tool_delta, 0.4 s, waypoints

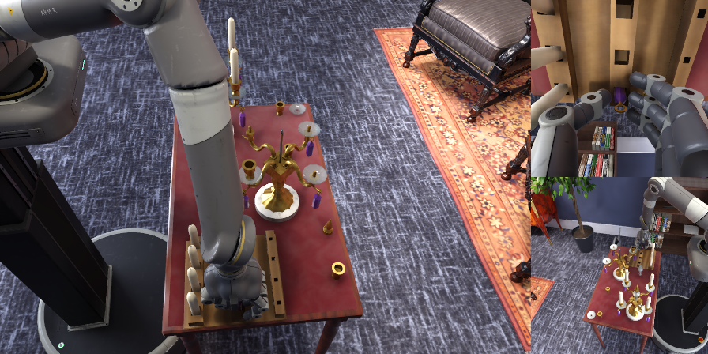R -46 859 340, 2 100 1, 99 -2 10, 24, tips 0 -24 176, 30 22 178, 0 23 178, -30 23 178. Base. Camera 917, 2 78 63, 100 -2 0

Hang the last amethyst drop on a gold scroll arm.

R500501504500500500495t500502500i500497500m500497501r500498501 B500500500
